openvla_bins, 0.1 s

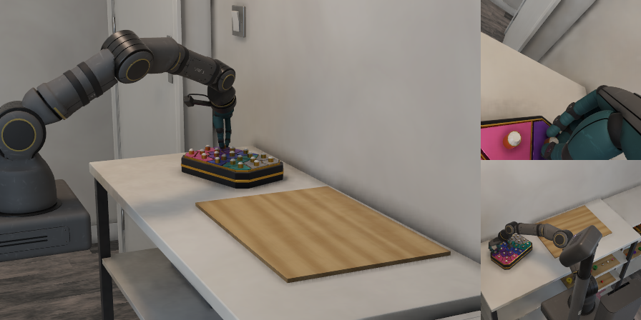R -46 -43 2046, 1 97 24, 16 -24 96, 7, tips 13 29 104, 18 48 105, 3 48 106. Base. Camera 513, -1 -97 -24

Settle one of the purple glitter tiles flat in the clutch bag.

128 125 127 128 128 128 0 127 127 128 128 128 128 128 128 128 128 128 128
